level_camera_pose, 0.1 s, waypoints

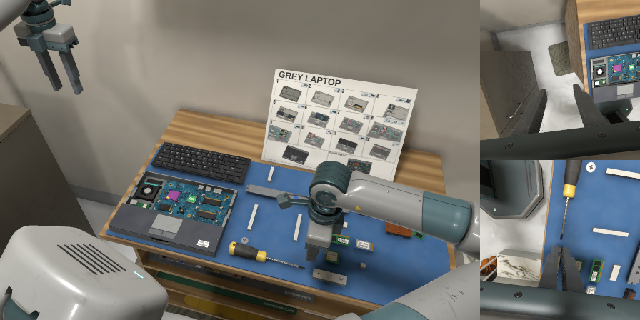R 170 783 446, 0 100 0, 27 0 96, 8. L -453 541 795, 0 100 0, 96 0 -27, 52. Base. Camera 1696, 0 72 70, 100 0 0
R542696361500600500527500596008 L387635449500600500596500473052 B500500500

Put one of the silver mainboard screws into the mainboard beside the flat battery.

R517697374500600499526501596000 L387635449500600499596500474052
